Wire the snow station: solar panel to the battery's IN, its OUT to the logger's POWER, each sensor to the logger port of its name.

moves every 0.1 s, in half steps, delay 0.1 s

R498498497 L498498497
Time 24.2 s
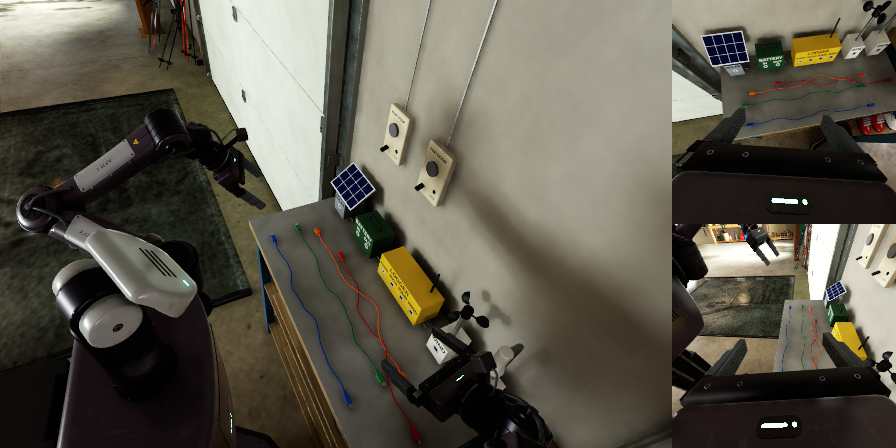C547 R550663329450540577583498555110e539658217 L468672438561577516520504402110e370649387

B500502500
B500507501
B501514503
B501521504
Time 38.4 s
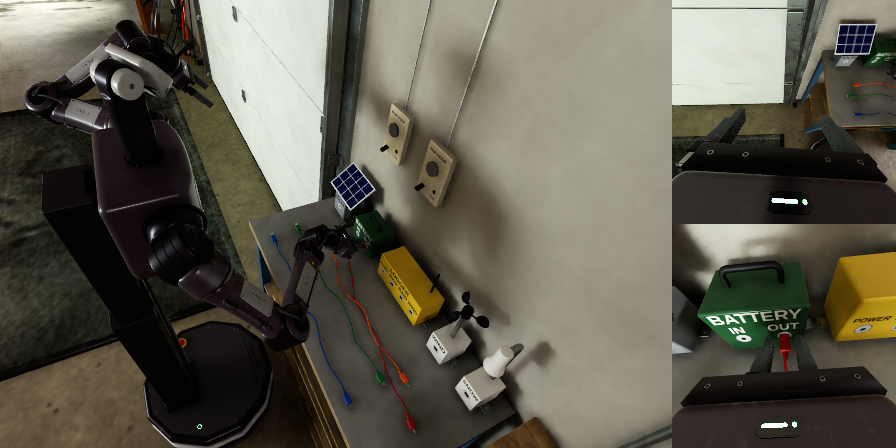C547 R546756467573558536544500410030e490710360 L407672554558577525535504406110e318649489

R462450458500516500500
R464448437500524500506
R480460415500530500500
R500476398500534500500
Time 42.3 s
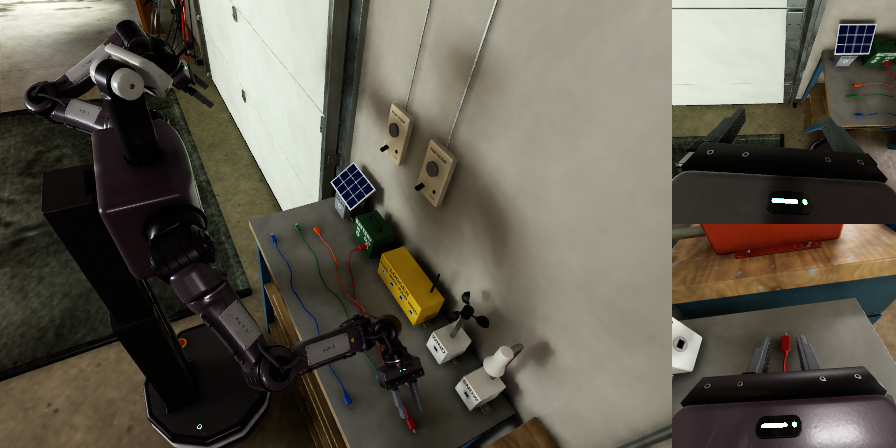C547 R572757329532558425408500461036e483706335 L407672554558577525535504406110e318649489

R501518487
R501526484499500498500
R504526485
R503522488
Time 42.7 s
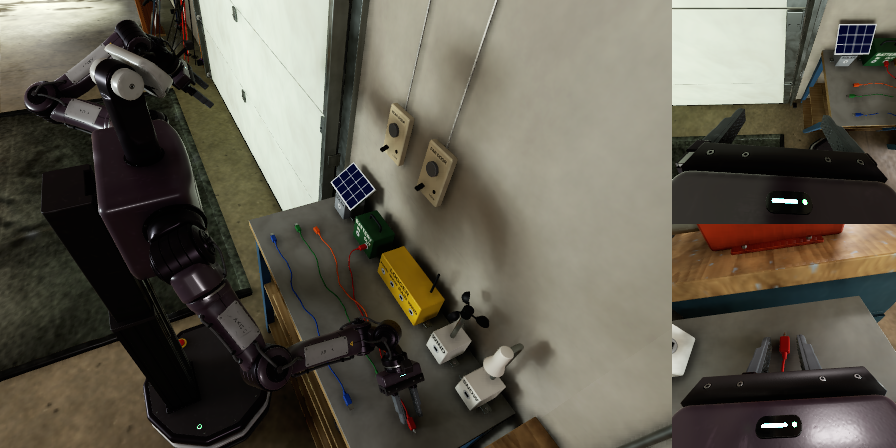C547 R573761327532557425408500461036e481708336 L407672554558577525535504406110e318649489

R500518493
R499510496
Re500506510
hold
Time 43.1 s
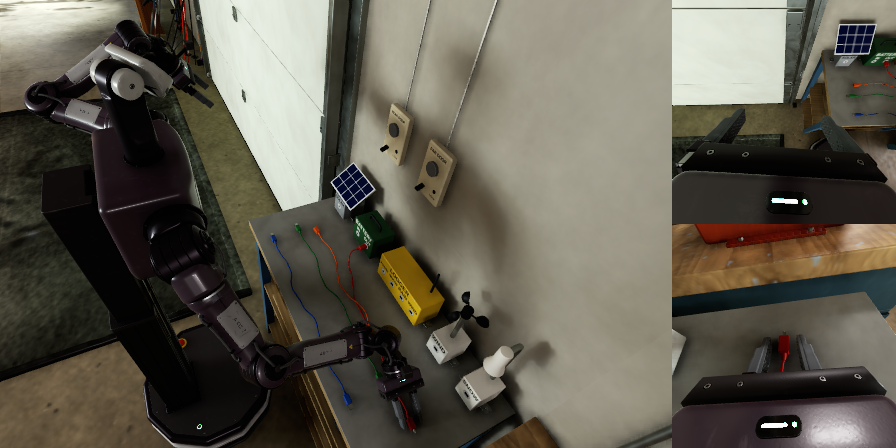C547 R573765325532557425408500461036e480710339 L407672554558577525535504406110e318649489

hold
R499498498500500500464
hold
hold
hold
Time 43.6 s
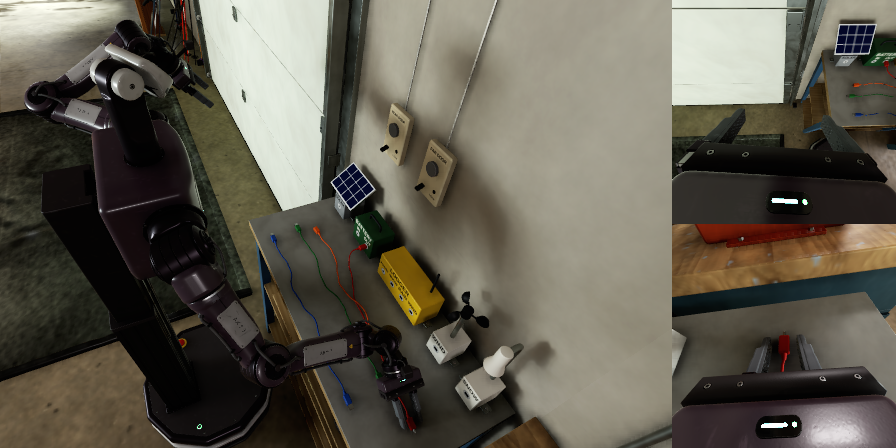C547 R573765326532557425408500461022e480710339 L407672554558577525535504406110e318649489

hold
hold
R498486501500496500500
R498462507500492500500
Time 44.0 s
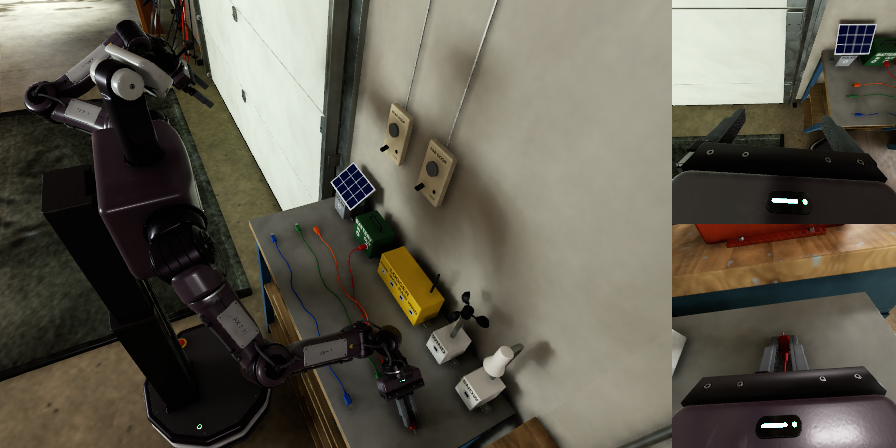C547 R573764326533557425408500460015e480710338 L407672554558577525535504406110e318649489

R497438512500484500500
R495420516500474500500
R491414531500468500500
R486418555500464500500
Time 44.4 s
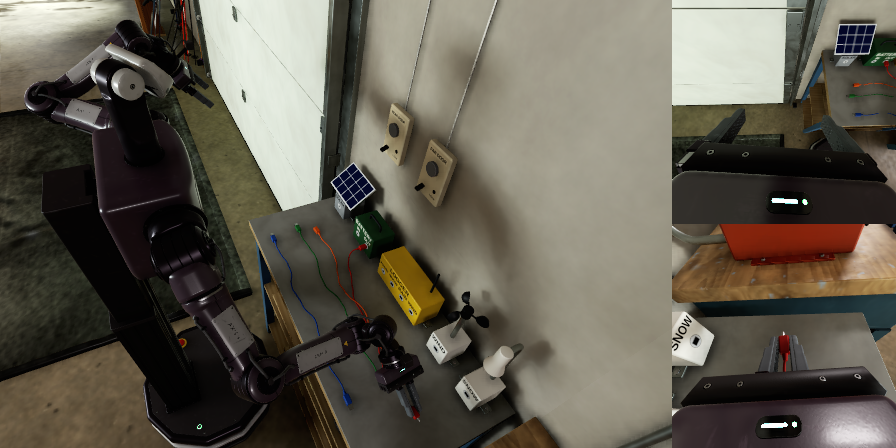C547 R572750329544557431415500447015e478706329 L407672554558577525535504406110e318649489

R479440577498464501500
R472468594498464501500
R469490604500462500500e506486491
R469502607502462499500
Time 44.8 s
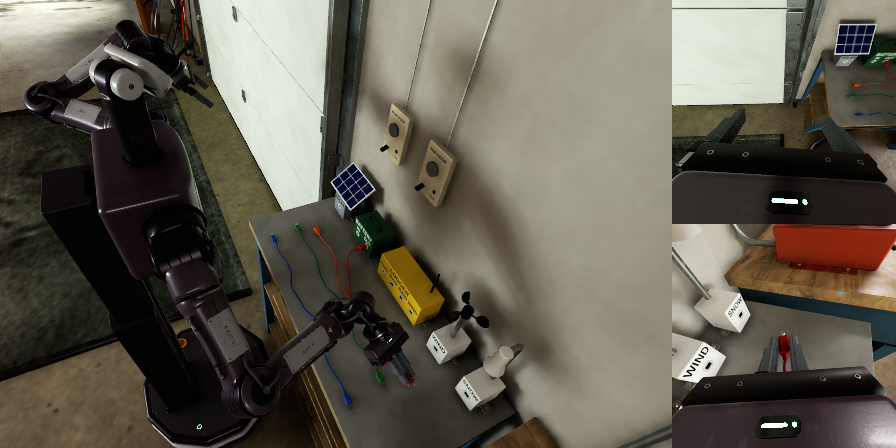C547 R567739347561557445434499425015e477698319 L407672554558577525535504406110e318649489

R467506608500462500500
R466504606500462500500
R464506607502462499500
R464506610500462500500e514510519
